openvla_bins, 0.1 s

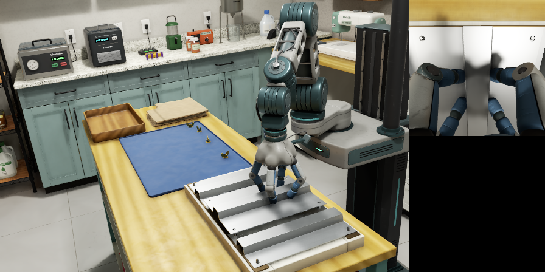R 201 153 1121, 9 93 36, -40 37 -84, 52, tips 0 -34 156, 37 0 157, 0 37 157, -35 0 157. Base. Camera 650, -9 -92 -37

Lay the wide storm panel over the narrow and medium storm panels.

128 131 129 128 128 128 60 128 128 128 128 128 128 128 128 128 128 128 128 128 128 128
